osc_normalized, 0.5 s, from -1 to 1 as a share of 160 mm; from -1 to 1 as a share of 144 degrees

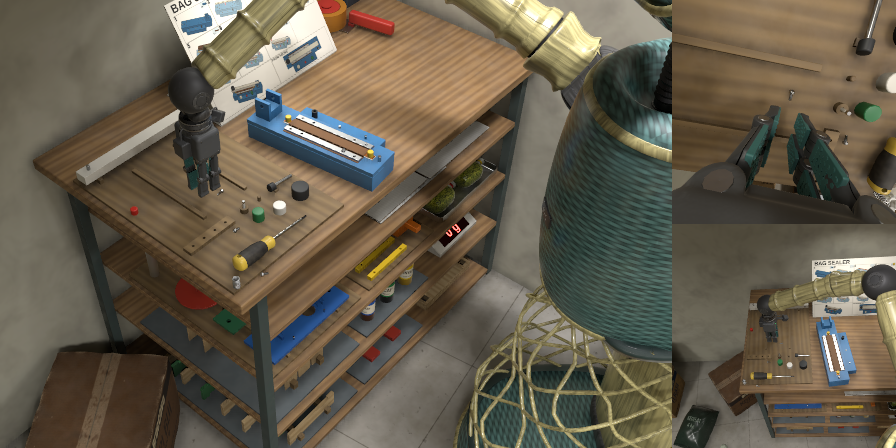R 854 -229 66, 0 0 -100, -68 73 0, 22. Base. Camera 601 1131 1276, -1 -71 -70, -100 1 0

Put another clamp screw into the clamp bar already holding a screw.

[-0.002, 0.002, -0.029, 0.000, -0.001, -0.002, 0.61, 0.000, 0.000, 0.000]
